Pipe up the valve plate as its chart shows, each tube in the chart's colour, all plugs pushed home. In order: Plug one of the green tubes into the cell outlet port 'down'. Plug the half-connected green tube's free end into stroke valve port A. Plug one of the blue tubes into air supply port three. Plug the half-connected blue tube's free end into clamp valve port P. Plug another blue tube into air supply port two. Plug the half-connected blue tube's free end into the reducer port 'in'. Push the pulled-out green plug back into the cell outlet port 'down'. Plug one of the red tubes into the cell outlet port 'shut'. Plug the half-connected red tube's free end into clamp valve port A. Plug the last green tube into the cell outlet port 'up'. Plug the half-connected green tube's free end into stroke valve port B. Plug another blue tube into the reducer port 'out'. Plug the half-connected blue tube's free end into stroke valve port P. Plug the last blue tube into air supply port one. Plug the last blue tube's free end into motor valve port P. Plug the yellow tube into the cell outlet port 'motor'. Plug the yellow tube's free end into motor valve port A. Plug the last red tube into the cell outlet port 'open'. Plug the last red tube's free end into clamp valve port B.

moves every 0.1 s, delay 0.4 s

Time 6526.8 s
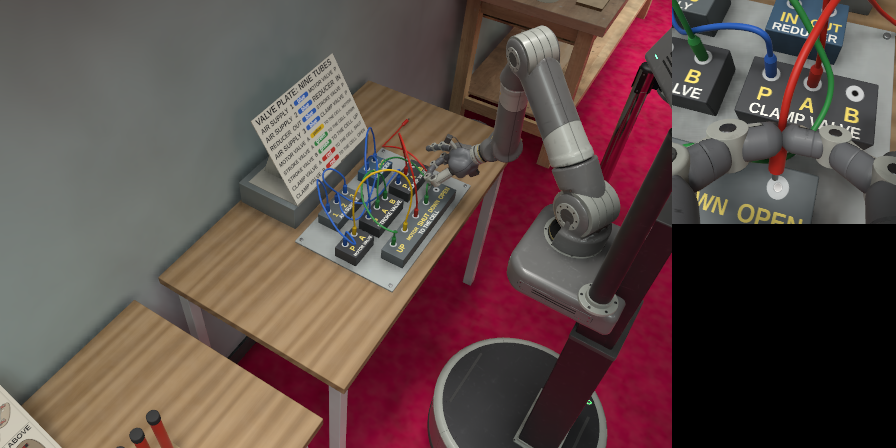C547 R575844623430565528537500593000t500487659i530594676m500508662r470595676e615704576

hold
hold
hold
hold
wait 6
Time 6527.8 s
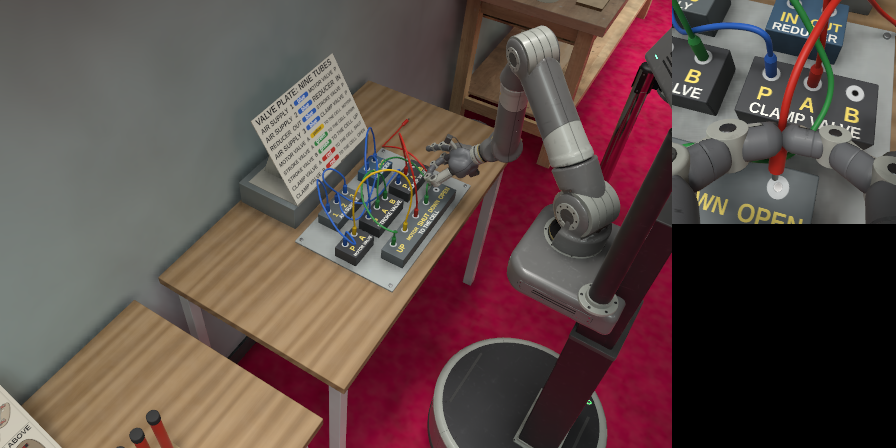C547 R575844623430565528537500593000t500487659i530594676m500508662r470595676e615704577

hold
hold
hold
hold
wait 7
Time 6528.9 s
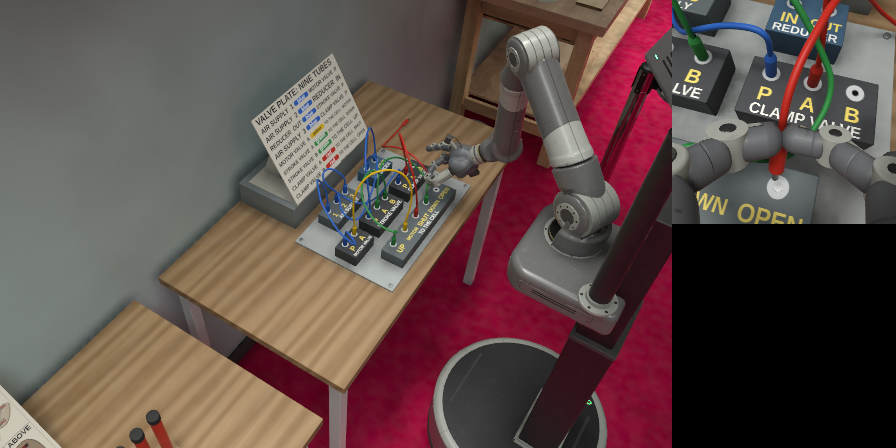C547 R575844623430565528537500593000t500487659i530594676m500508662r470595676e615705577

hold
hold
hold
hold
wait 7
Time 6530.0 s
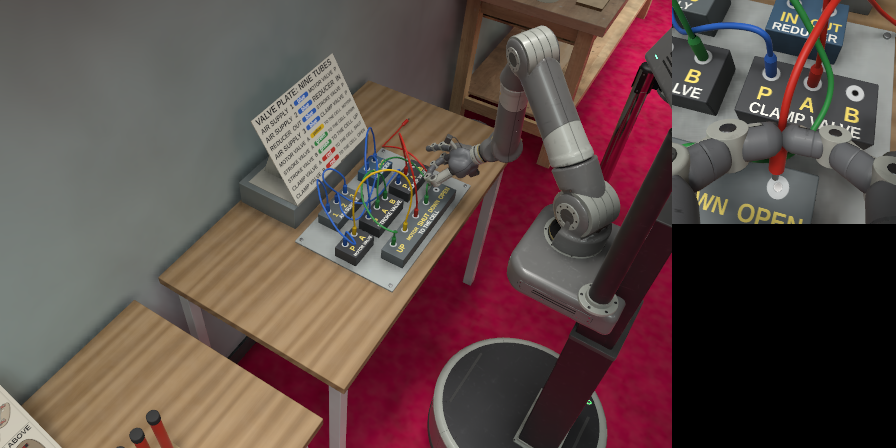C547 R575844623430565528537500593000t500487659i530594676m500508662r470595676e615705577

hold
hold
hold
hold
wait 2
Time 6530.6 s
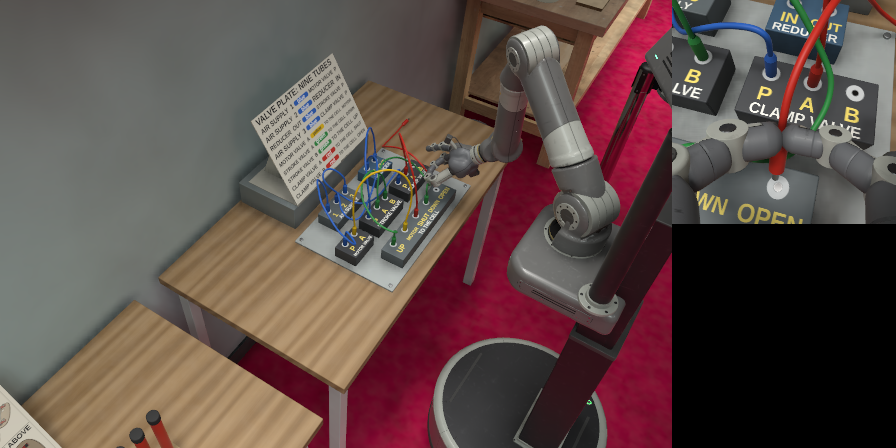C547 R575844623430565528537500593000t500487659i530594676m500508662r470595676e615705577

hold
hold
hold
hold
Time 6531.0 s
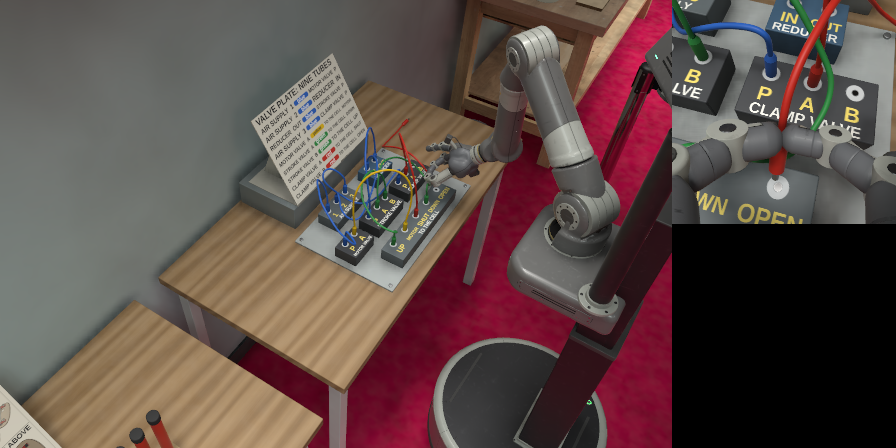C547 R575844623430565528537500593000t500487659i530594676m500508662r470595676e615705577

hold
R500504501
R501508501e501506507
R501509501
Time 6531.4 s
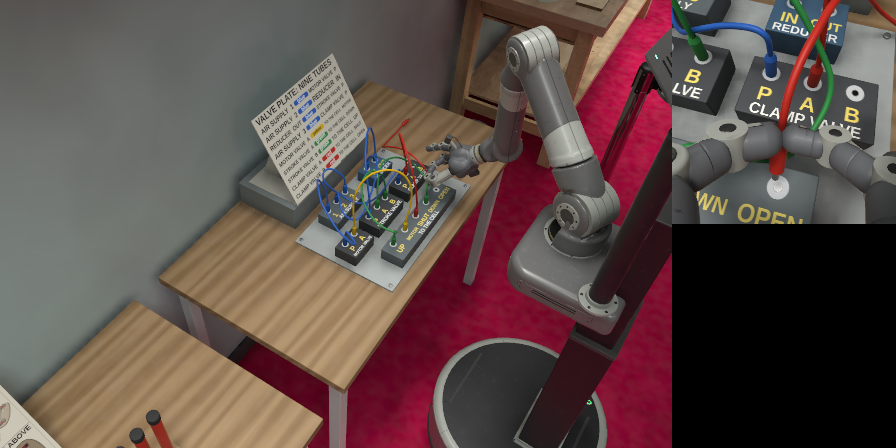C547 R575844623430565528537500593000t500487659i530594676m500508662r470595676e615705577

R501507501
R500504500t500512492m500480486
Rt500514491m500477484
Rt500516490m500475482
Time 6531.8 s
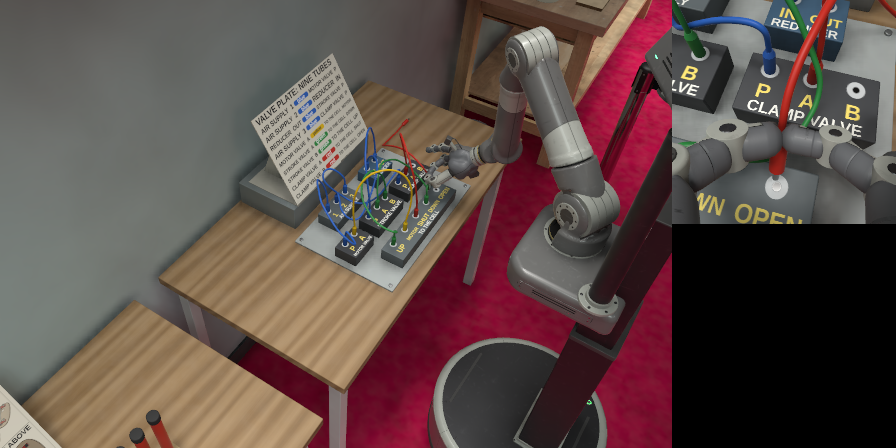C547 R575847624430565528537500593000t500487659i530594676m500508662r470595676e616707579

Rt500517488m500472479
Rt500519487m500470477
Rt500519486m500469475
Rm500469476
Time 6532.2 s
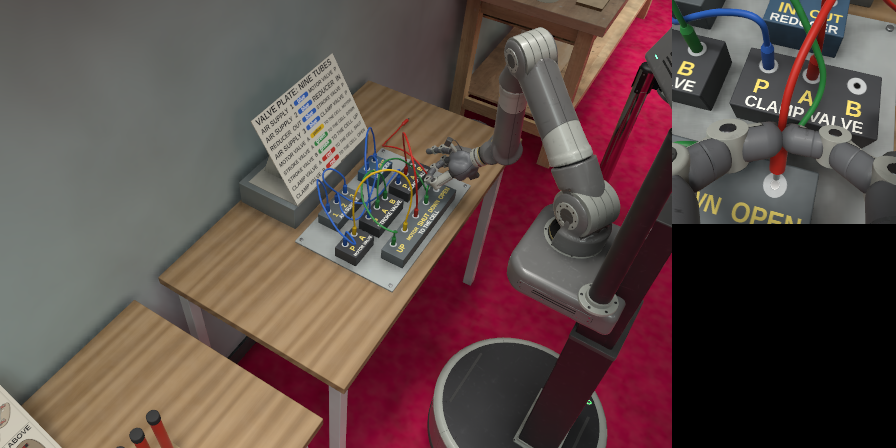C547 R575848624430565527537500593000t500487659i530594676m500508662r470595676e615707580

hold
hold
R501503497
R502505495
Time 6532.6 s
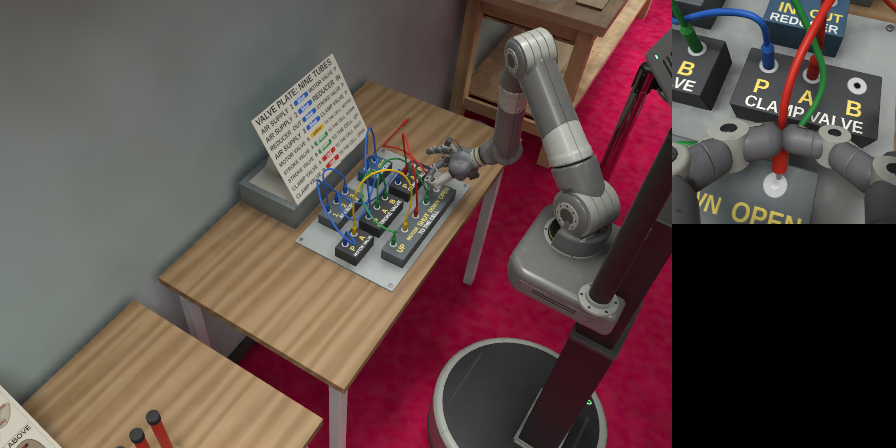C547 R575848624430565527537501593000t500487659i530594676m500507662r470595676e615707579

R502507496
R502509497
R501508498
R502507498t500519487m500470477
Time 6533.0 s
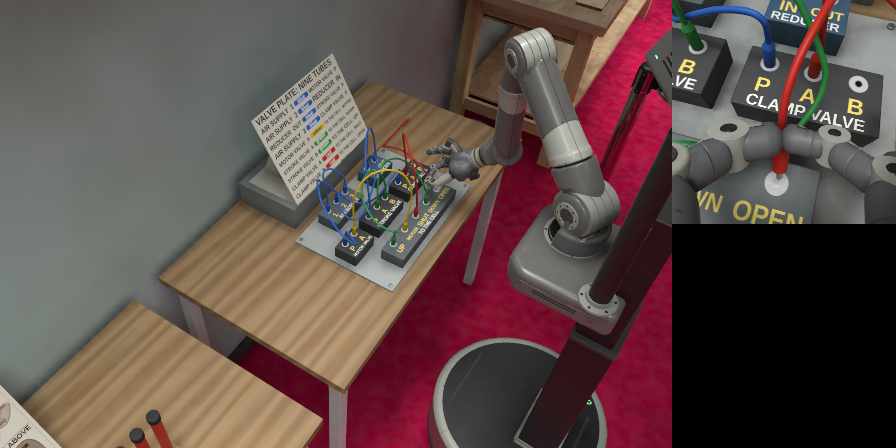C547 R576849623430565528537501593000t500487659i530594676m500507662r470595676e615708580

R505505497t500519486m500469476
R508503496
R510503495
R510503495
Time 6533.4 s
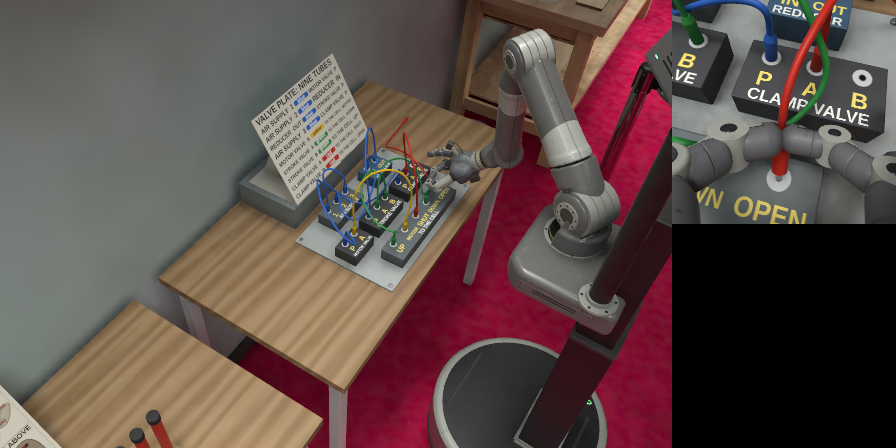C547 R576850623429565527537501593000t500487659i530594676m500508662r470595676e615709581

R509505496
R509506497
R509506498
R508507498
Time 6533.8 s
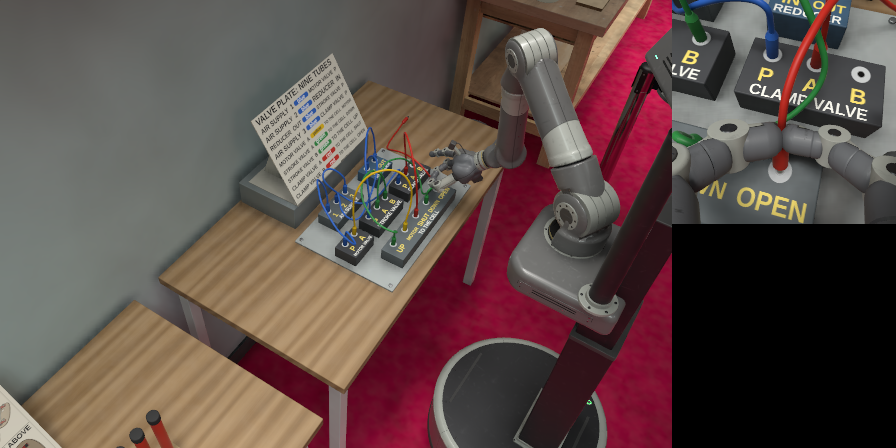C547 R578849621429565528537501593000t500487659i530594676m500507662r470595676e617708581

R505506498
R504506499m500470476
hold
R502505499
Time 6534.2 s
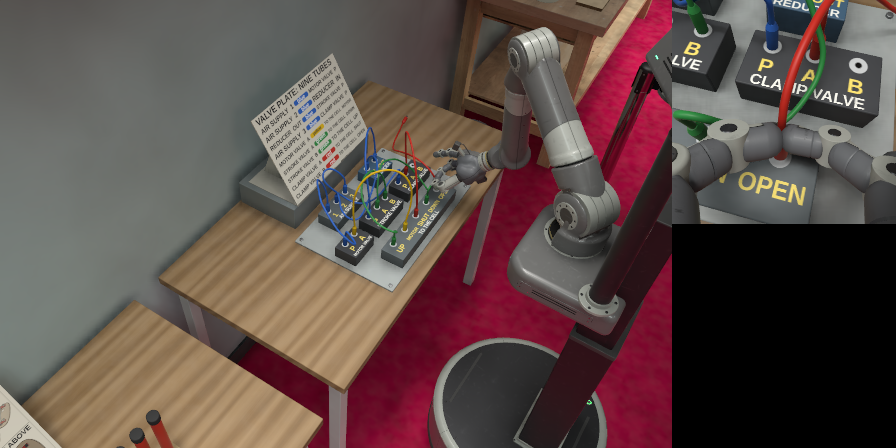C547 R581849620429565528537500593000t500487659i530594676m500507662r470595676e618708581

hold
hold
hold
hold
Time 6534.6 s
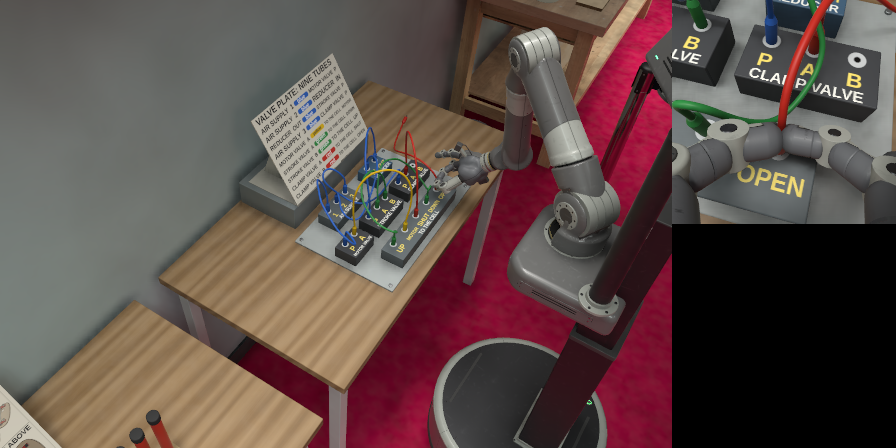C547 R582849620429565528537500593000t500488659i530594676m500507662r470595676e618708582

hold
R500506499
R499508499
R499510499
R500509499
R500510499t500519487
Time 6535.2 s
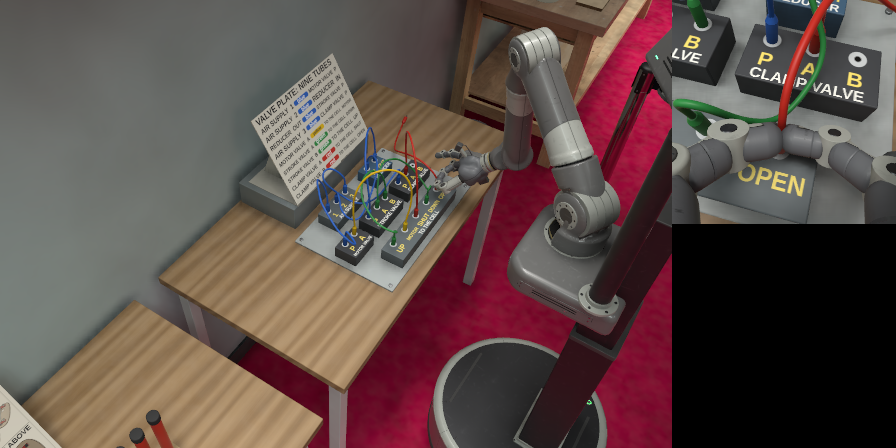C547 R582849620429565528537500593000t500488659i530594676m500507662r470595676e618708582

R500511499
hold
hold
R500506499
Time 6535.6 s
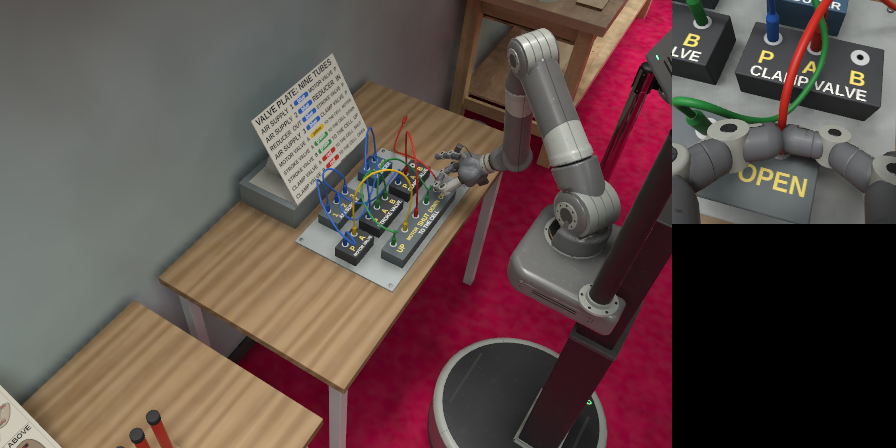C547 R582850620429565528537500593000t500488658i530594676m500508661r470595676e618710583

R500501499i500501500m500470478
Rt500513491i500508496m500479484r500508496
R499501500t500501497i500519489m500496494r500517491
Rt500493499i500522487m500509498r500527483
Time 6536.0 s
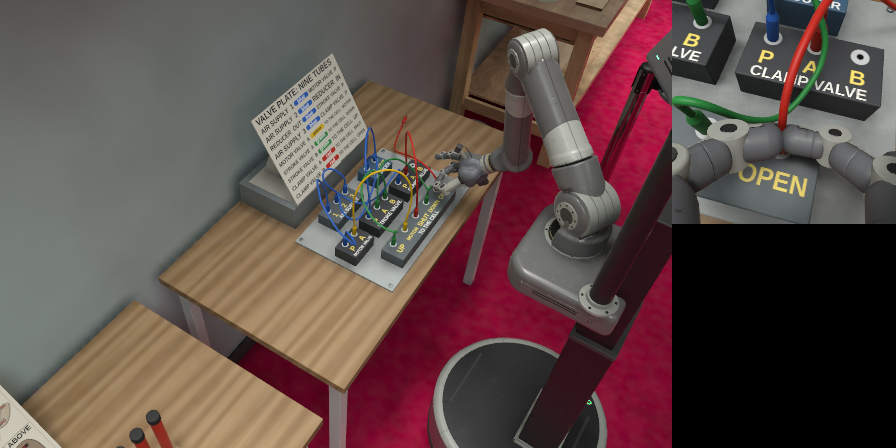C547 R582850620429565528537500593000t500488658i530594676m500507661r470595676e618709583

Rt500491499i500520487m500511498r500522485
Rt500491500i500514490m500512499r500514489
Rt500495500i500508493m500507500r500507494
Rm500502500r500503497
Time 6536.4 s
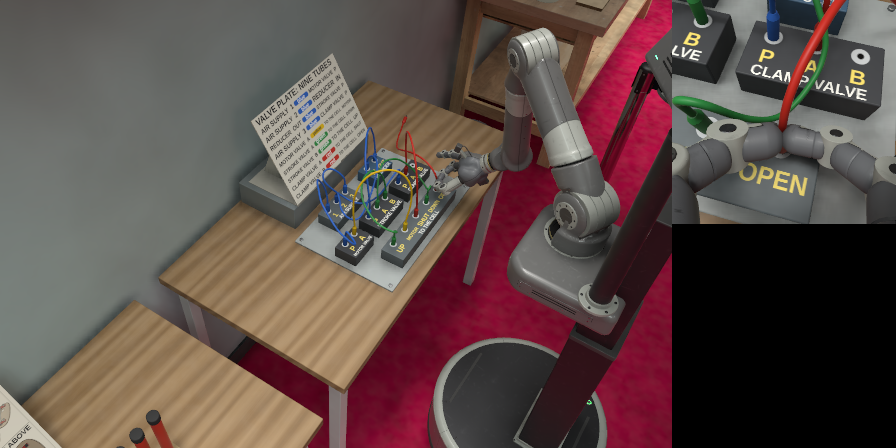C547 R582850620430565528537500593000t500486657i530610668m500510660r470610668e618709582

Ri500503497m500499501
Rt500501501
hold
hold
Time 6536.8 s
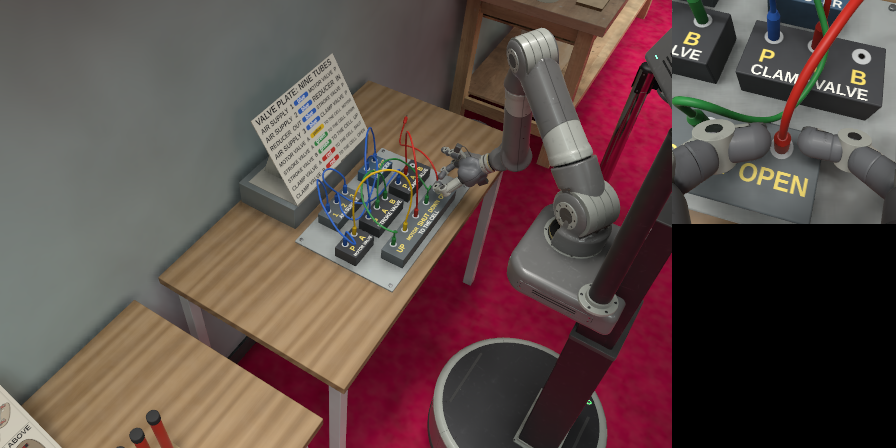C547 R582850620430565528537500593018t500479657i530622660m500520659r470624657e617709582

hold
hold
R509489496
R518476494
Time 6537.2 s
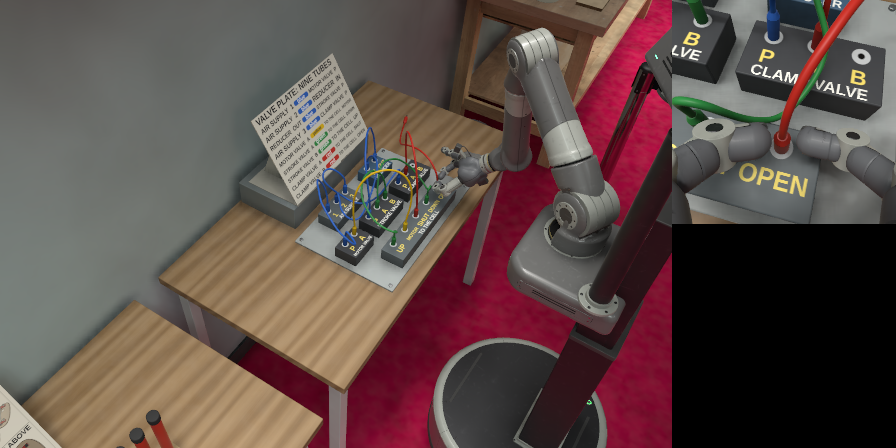C547 R582850620430565528537500593016t500479658i530622659m500519660r470624657e617709582

R525464496499498498500
R526459503498494495500
R518468516497488493500
R509480529497483490500
R505488538498479488500e492504502
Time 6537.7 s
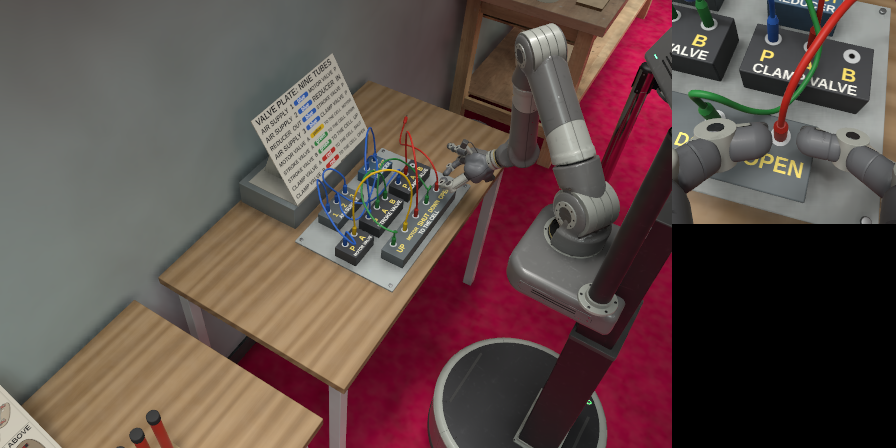C547 R589841618430566527536500593016t500480658i530622659m500519660r470624657e623700576

R504492541499477486500
R505495540500476485500
R505496539501476485500
R505498537502476485500
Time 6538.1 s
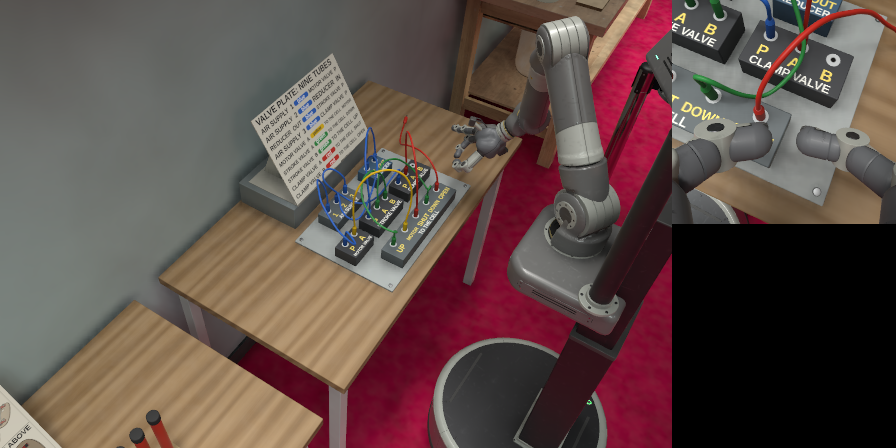C547 R595830628436576509513500599016t500480658i530622659m500519660r470624657e626695570

R504499536504476486500
R503500535505476487500
R503500534507476487500
R503500534508476487500
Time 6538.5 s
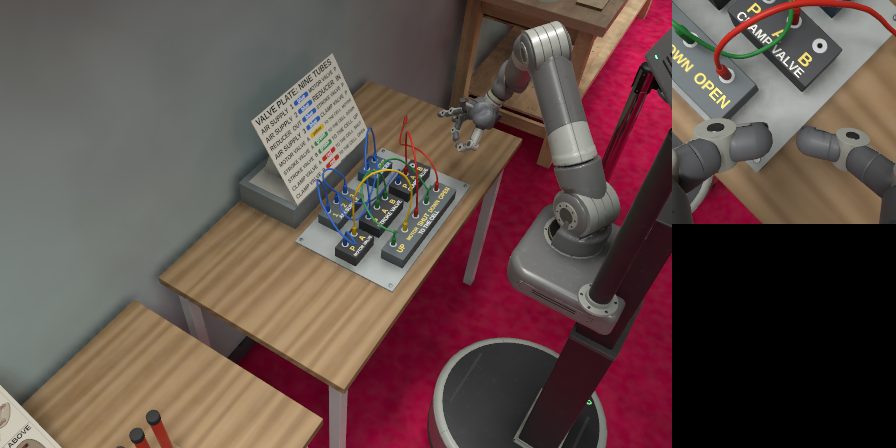C547 R598829645455589489476500597016t500480658i530622659m500519660r470624657e620704578

R503500533509476488500
R504502533510476490500
R504504535511476491500
R504507535512476491500e490516506
